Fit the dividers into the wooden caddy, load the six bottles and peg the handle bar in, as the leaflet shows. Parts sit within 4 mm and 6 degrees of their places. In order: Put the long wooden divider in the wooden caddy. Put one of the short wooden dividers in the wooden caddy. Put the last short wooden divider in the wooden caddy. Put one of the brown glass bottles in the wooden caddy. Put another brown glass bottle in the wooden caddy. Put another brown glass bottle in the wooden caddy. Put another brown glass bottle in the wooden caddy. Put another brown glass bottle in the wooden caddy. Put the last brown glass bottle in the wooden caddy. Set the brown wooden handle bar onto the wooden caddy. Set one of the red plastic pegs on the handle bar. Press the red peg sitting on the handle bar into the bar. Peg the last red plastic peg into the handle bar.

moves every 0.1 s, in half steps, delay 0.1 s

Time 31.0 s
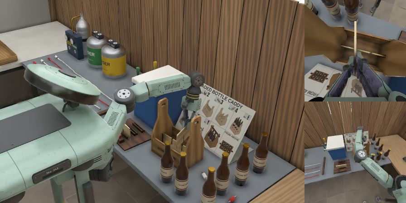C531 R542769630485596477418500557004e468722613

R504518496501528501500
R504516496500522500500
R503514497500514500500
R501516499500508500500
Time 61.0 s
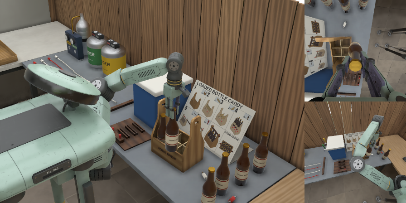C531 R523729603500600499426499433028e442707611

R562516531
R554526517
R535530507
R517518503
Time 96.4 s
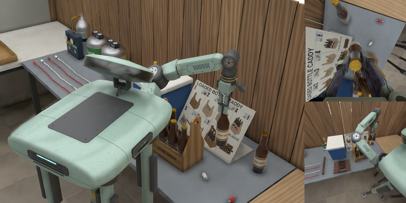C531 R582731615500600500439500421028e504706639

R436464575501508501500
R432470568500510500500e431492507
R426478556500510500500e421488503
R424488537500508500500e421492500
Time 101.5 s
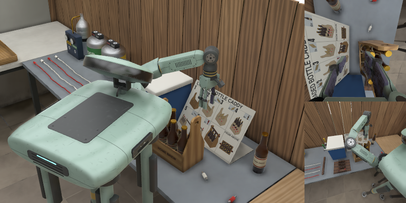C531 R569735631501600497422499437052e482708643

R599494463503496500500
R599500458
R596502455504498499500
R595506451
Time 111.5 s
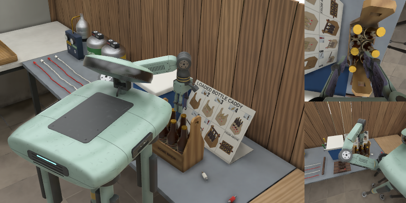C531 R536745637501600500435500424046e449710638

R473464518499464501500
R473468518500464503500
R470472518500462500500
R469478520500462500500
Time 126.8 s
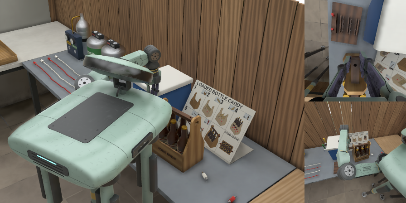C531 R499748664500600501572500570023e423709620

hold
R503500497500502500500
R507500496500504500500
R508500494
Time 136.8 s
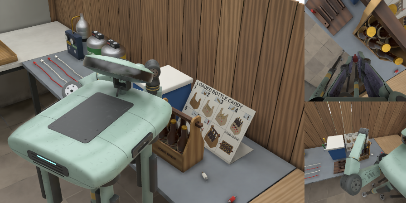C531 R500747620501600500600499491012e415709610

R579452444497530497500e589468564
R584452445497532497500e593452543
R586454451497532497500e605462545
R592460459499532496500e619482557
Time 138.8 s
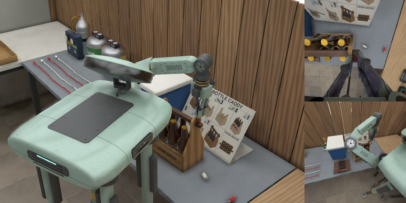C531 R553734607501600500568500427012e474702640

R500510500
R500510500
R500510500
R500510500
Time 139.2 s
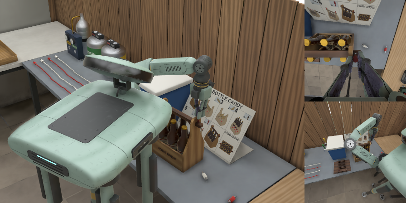C531 R553736607500600500568500427012e473703640

R500512500
R499512501
R500510503
R500506503
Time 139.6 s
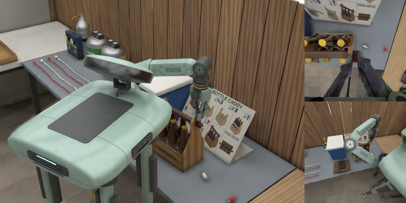C531 R553737607501600500568499427012e473704641

R499502501
R499500501
hold
hold
R500500500501500499510
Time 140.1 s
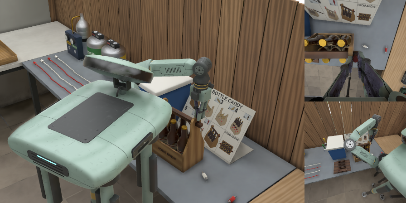C531 R553738607501600500568499427012e473704641

R500500500501500499509
hold
hold
hold
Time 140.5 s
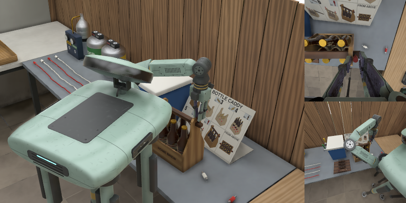C531 R552738607501600500568499427021e472704641

R500492500
R500480500
R504480496
R509492492
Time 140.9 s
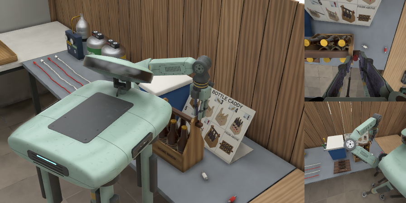C531 R553735607501600500568499427021e473703640

R509500492
hold
hold
R499500501500502500479
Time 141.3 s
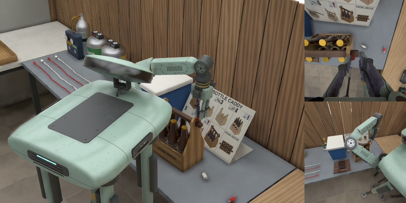C531 R554735606501600500568499427021e474702639

hold
R500500500
hold
hold
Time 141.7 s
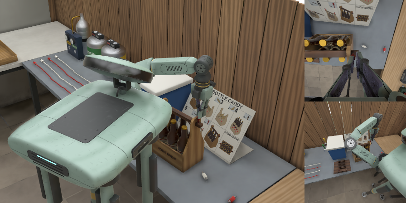C531 R554735606501600500567499426001e474702640

hold
hold
R500506500
R500514500
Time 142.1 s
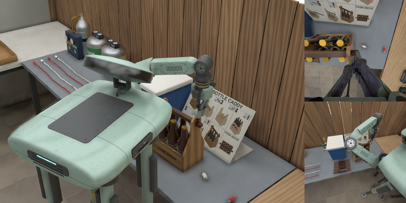C531 R554735606501600500567499426000e474702640

R500518500
R500518500
R500522500
R500524500
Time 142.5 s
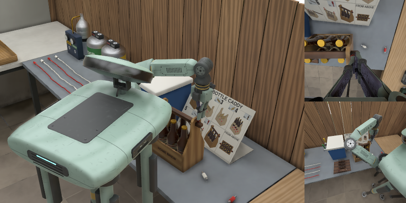C531 R554738606501600501567500426000e474703640

R500526500
R500524500
R500518500
R500516500499500501500
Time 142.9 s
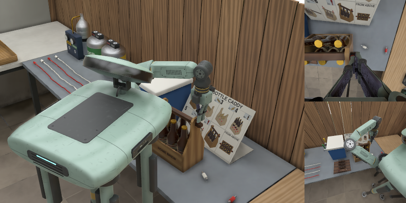C531 R554741606502600501568499426000e474704641

hold
hold
R500494500
R499472501499500501536e504494499
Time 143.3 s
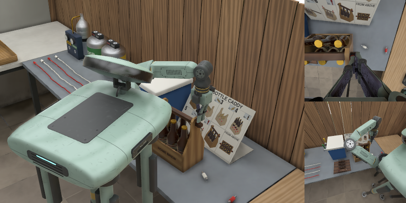C531 R554741606501600500568500426000e474704641

R494452503
R487446507
R467454518
R443466531500498500500
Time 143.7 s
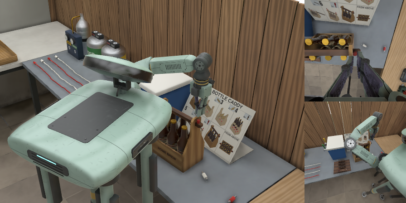C531 R551731607501600500567499426013e474702640

R424484542
R414504549
R409520554500498500500e395532486
R407526554e386518464
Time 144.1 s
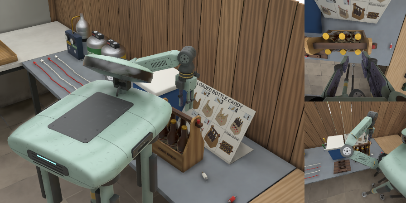C531 R534729617502600500568499427036e458707640

R408530552e390518455
R409534554500498503500e391512442
R412538554e398504432
R414540552501498501500e410506429
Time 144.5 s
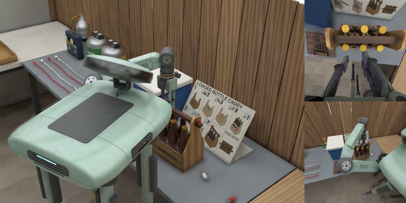C531 R514736629501600499569499428036e433711630

R415542551500496500500e424518438
R418544554e435520440
R418546554501498501500e442520442
R418548554501496501500e451514442
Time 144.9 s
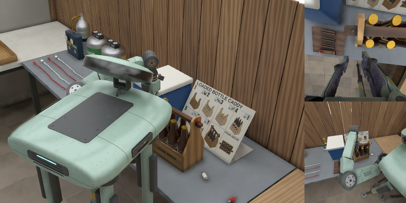C531 R495746640501600499571498429036e415714615

R418550554501496501500e458514446
R418552554e463522455
R419554552501496501500e472510455
R422556552e476510462
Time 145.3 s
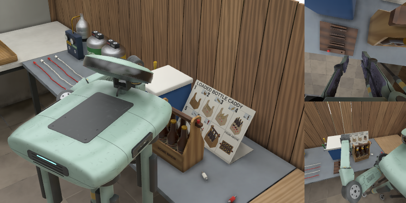C531 R477757652501600499572499431036e406719604

R426556551501496501500
R426562551501496501500
R428566549501496501500
R432568548501496501500
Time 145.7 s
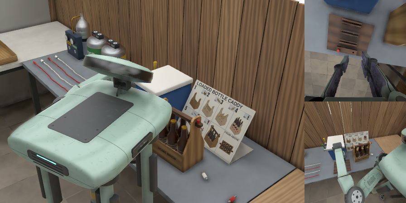C531 R460770663501600499574499433036e401724598

R438570545501496501500
R441572542501496501500
R455564531
R473548521
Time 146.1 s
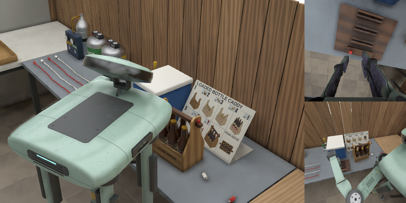C531 R446786672500600499576499435036e398733597

R489526511
hold
hold
hold
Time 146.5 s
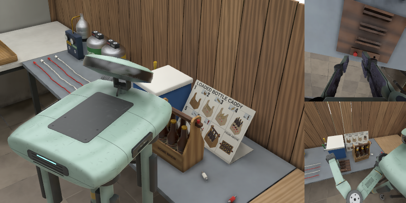C531 R444791674500600499576499435036e398737597

R500500500
hold
R500508500
R500522500
R500532500
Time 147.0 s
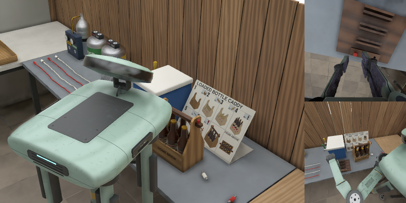C531 R444792674500600500576500435036e398737597

R500534500
R500532500
R500528500
R500522500
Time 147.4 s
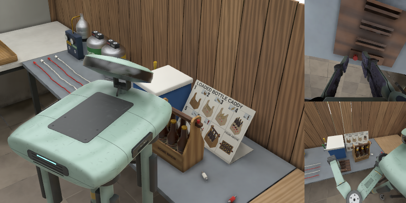C531 R444799674500600500576500435036e397740597

hold
hold
R500500500501500501464
hold
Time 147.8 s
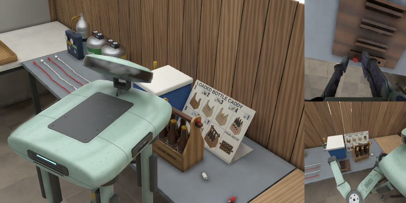C531 R444801674500600500576500435036e397742597

hold
hold
hold
hold
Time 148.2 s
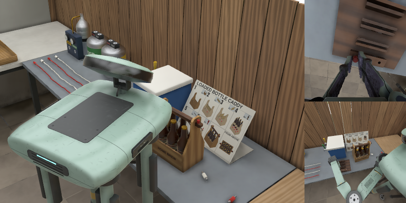C531 R444801674499600500576501435013e397742597

hold
hold
hold
hold
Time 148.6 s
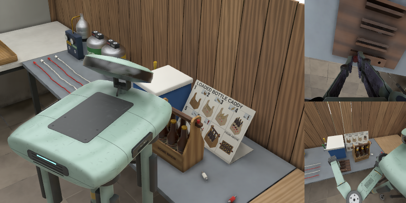C531 R444801674499600500576501435012e397742597

R500478500
R501456499
R506444497
R513442496499500499500
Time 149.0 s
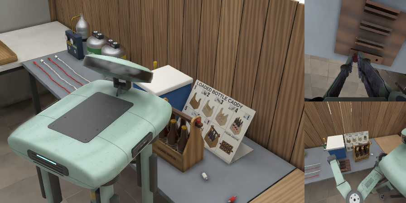C531 R444795674499600500576501435012e397739597

R530430493
R544416487500502500500
R554410483500504500500
R558412482500504497500
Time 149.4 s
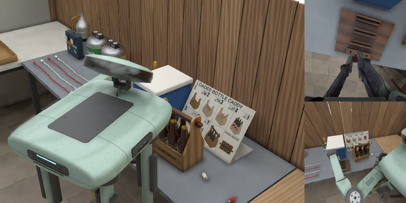C531 R451778672500600501576501435012e399731598

R559414480
R562414480499502499500
R565418480499504499500
R568420480500504497500
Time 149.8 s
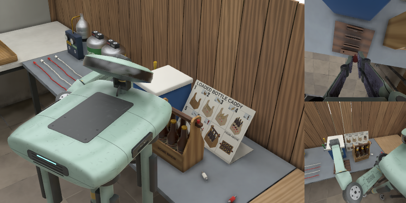C531 R465759667501600501574500433012e404720602

R571422478500504497500
R571424478500504497500e537464528
R574428478500504497500e540484545
R578432476501504499500e544494555
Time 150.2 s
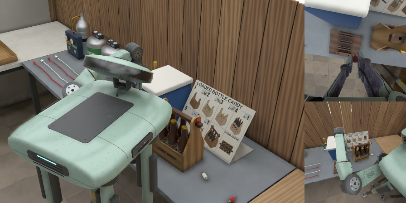C531 R481741662503600501572499431012e411711607

R582440478501504499500e551492557
R588448475499504499500e558480550
R582472475499504501500
R575492476497506503500e552486538
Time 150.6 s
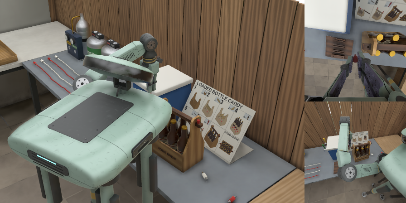C531 R499729657503600501570499428012e422708619

R554516483497504503500e537504534
R533530493499502501500
R514524497
R504508499500500500500
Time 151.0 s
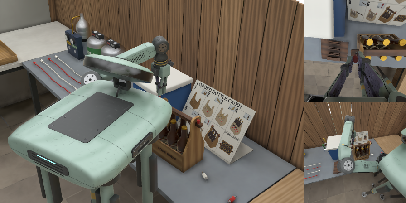C531 R510733654501600500568499426012e431706625

R500500500
hold
hold
R500504497
R501508496
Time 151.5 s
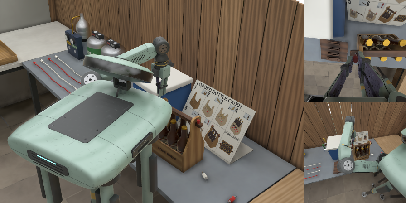C531 R510733654501600500568499427012e431707626

R500510497
R500510500
R500510500
R500510500
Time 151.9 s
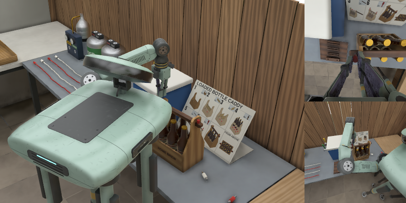C531 R510735653500600500568500427012e430707626

R500510500
R500512500
R500512500
R500512500
